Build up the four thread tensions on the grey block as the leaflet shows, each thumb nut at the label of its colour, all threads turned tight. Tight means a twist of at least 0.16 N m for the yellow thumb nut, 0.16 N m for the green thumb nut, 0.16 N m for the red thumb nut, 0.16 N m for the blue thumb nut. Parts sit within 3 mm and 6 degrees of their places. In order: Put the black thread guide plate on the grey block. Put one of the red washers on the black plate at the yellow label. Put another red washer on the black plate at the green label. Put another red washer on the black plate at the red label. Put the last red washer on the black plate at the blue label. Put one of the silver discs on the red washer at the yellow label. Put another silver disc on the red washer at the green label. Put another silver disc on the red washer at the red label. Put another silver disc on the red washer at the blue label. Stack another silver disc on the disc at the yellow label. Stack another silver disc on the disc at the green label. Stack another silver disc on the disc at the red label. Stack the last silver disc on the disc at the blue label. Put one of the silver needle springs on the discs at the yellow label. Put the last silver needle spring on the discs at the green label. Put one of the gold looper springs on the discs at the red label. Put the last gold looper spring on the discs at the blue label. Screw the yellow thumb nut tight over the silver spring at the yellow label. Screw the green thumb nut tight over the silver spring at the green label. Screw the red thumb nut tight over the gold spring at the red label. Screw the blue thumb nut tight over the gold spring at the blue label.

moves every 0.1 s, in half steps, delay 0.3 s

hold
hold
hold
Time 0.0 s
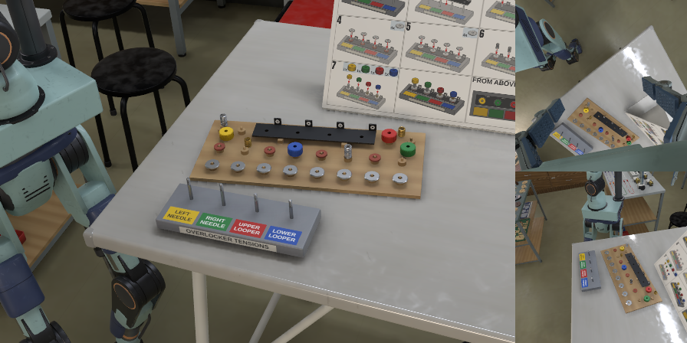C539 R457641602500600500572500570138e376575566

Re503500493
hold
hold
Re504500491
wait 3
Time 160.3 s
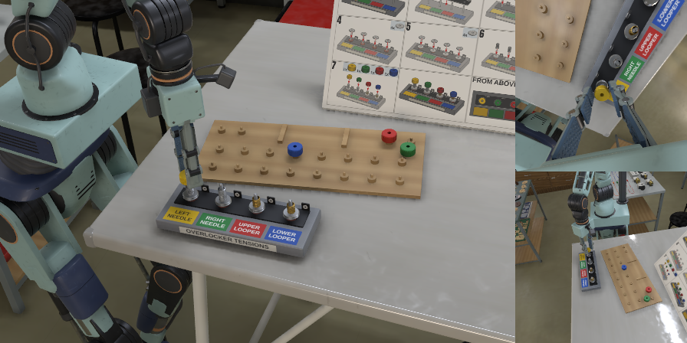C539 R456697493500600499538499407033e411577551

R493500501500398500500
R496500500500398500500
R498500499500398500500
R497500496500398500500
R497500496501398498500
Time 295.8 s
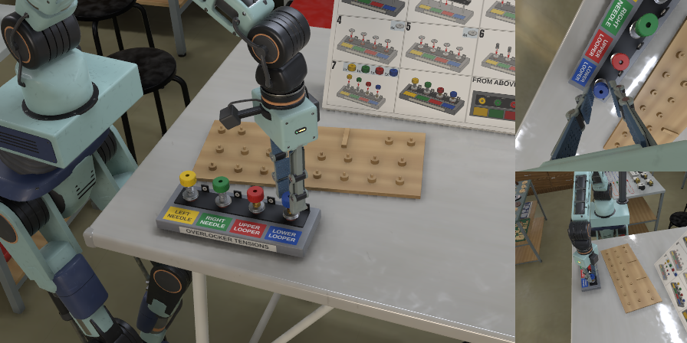C539 R497700477501600500446500584033e431593522

R500500500500398500500
R500500500500396500500
R500500500500396500500
R500500500500404500500
R500500500500440500500
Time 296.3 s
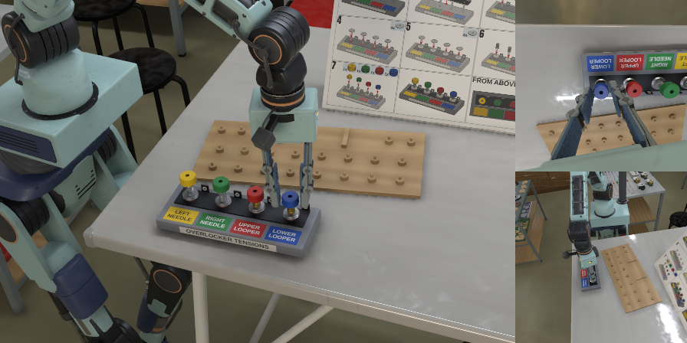C539 R497700477500600500400500502033e428594518

hold
hold
R500500500500500500486
hold
hold
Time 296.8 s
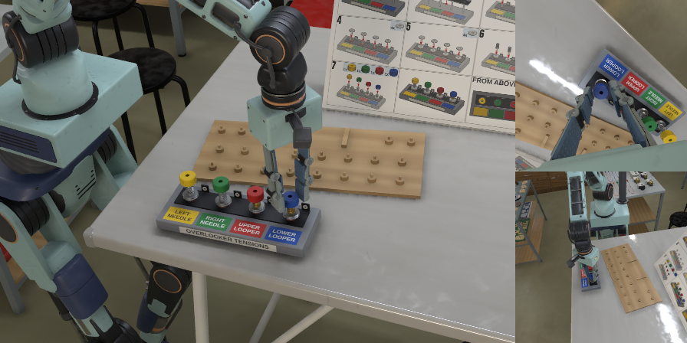C539 R497700477500600500414500448033e425595514

hold
hold
hold
R500500500500508500490
R500500500500544500500
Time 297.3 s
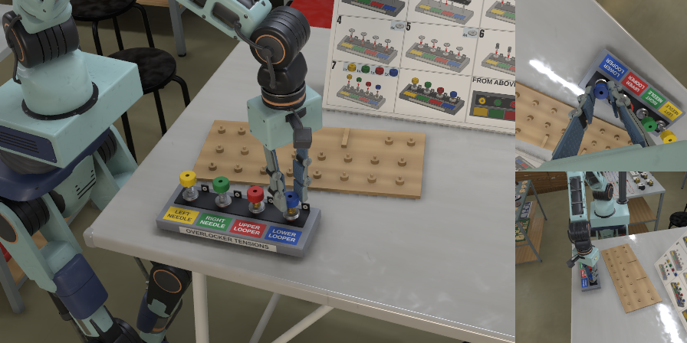C539 R497700477500600500415500448026e425595514

R500500500500582500500
R500500500500598500500
R500500500500602500500
R500500500500602500500
R500500500500604500500
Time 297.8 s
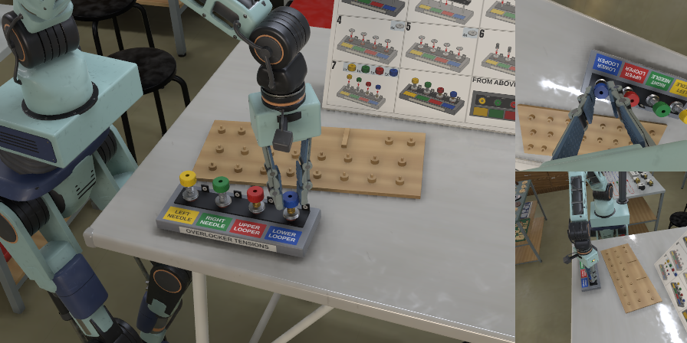C539 R497700477500600500401500488026e426594516

R502500501500604500500
R502500501500602500500
R502500501500602500500
R502500501499604502500
R503500499499604502500
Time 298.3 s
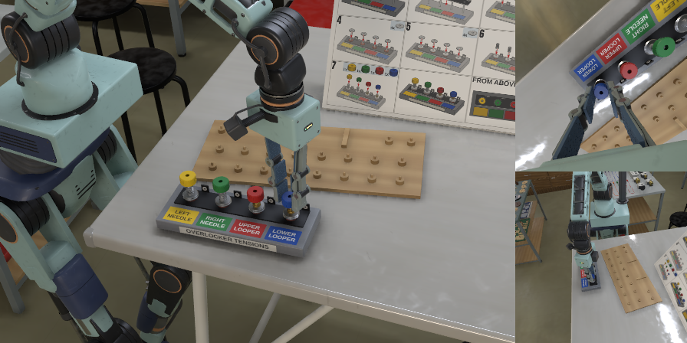C539 R497700477501600501435500576026e430593521

R503500499500602500500
R503500499500602500500
R503500499500604500500
R503500499500604500500
R503500499498604499500
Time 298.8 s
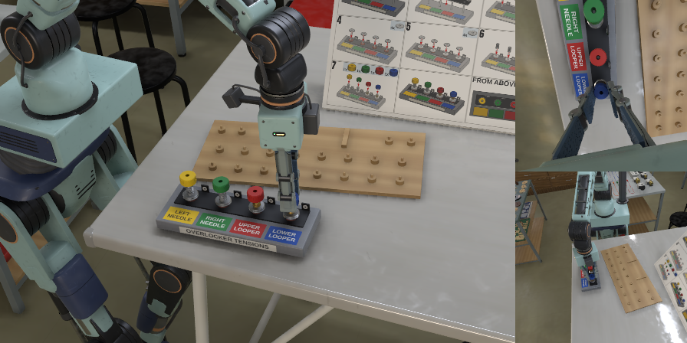C539 R497700477500600500527500596026e434593526

R503500499498602499500
R503500499500602500500
R503500499500604500500
R503500499500604500500
R503500499500602500500
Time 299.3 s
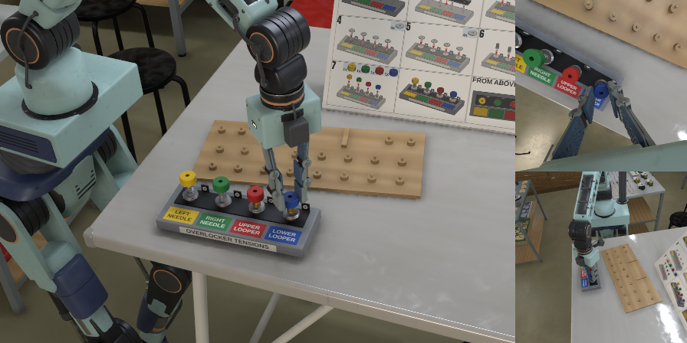C539 R497700477500600500595500532026e438593532

R503500499500602500500
R503500499499604502500
R503500499499604502500
R503500499500604500500e524514524
R503500499500604500500
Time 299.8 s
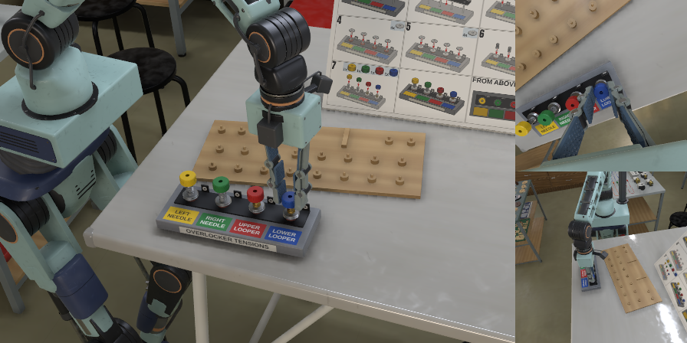C539 R497700477500600500579500439026e442595537

R502500501502602501500
R502500501500596500500
R502500501500558500500
hold
hold
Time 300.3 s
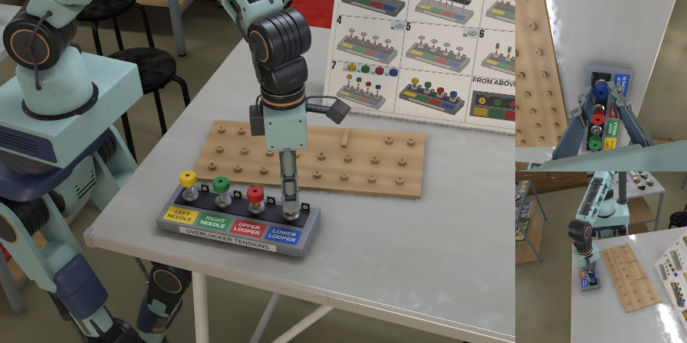C539 R497700477500600500493500400026e448598543

hold
R502500501500500500510
R502500501500500500507
hold
R498500499
R498500499500476500500
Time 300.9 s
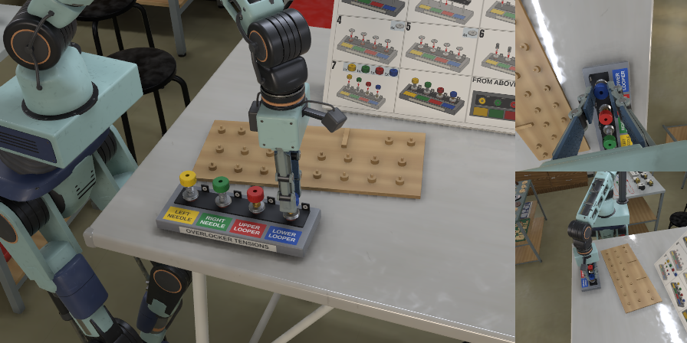C539 R497700477500600500476500403026e449599545

R498500499500434500500
R498500499500406500500
R500500500500398500500
R500500500500396500500
R500500500500396500500
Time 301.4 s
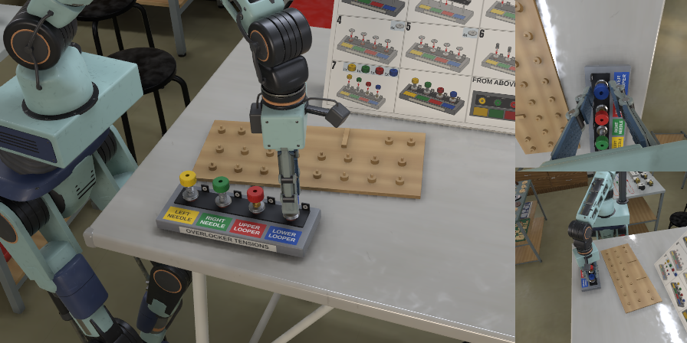C539 R497700477500600500499500400033e448598543

R500500500500398500500
R500500500500398500500
R498500499500398500500
R498500499500398500500
R500500500500398500500
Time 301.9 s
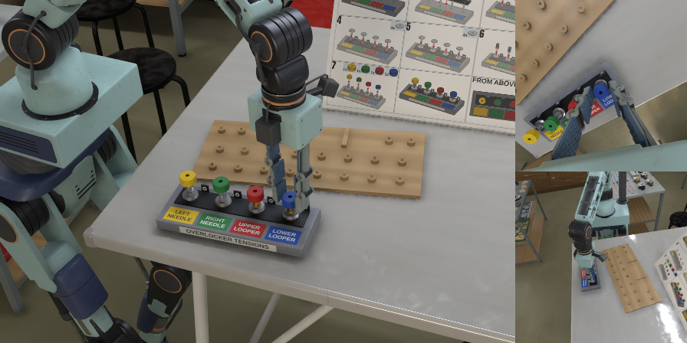C539 R497700477499600500582500443033e443595537

R500500500500396500500
R500500500500398500500
R500498500501396498500
R500500500500398500500
R500500500500398500500
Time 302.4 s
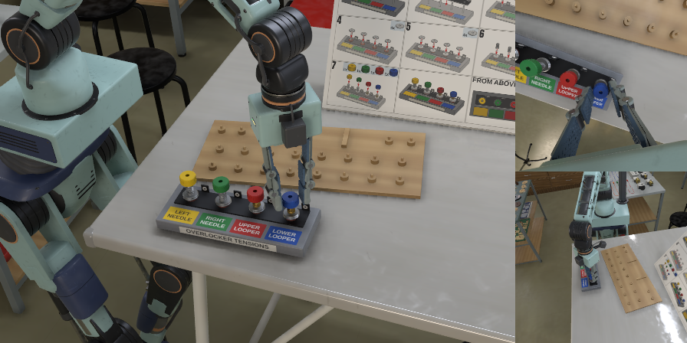C539 R497700477500600499596501527033e438594532

R500500500500396500500
R500500500500396500500
R500500500500398500500
R500500500500398500500
R498500499500398500500
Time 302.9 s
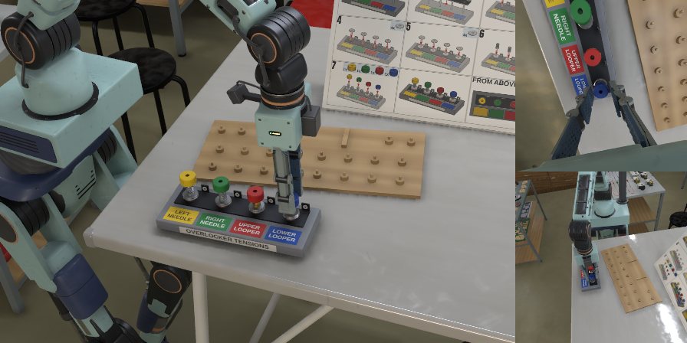C539 R497700477500600499521500598033e433593527

R500500500500396500500
R500500500500396500500
R500502500500394500500
R500502500500398500500
R500500500500398500500
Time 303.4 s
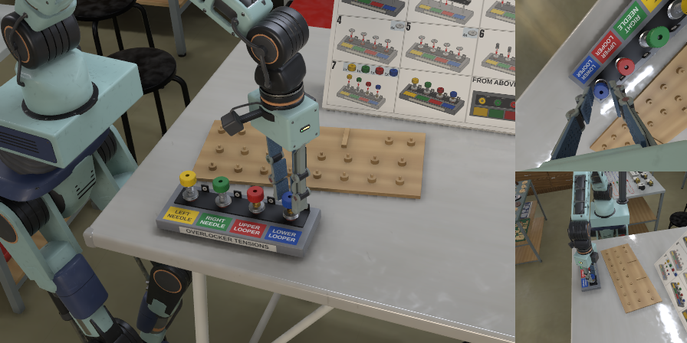C539 R497700477501600500431500573033e429593521

R500498500500398500500
R500500500500396500500
R500502500500420500500
R500500500500464500500
hold
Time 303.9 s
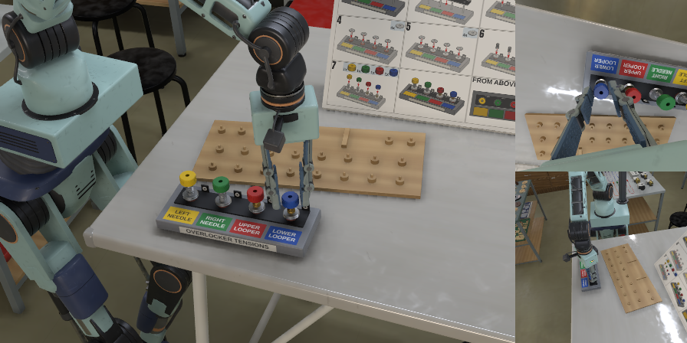C539 R497700477500600500401500483033e426594515

R500500500
R500500500500500500486
R500500500
R500500500
hold
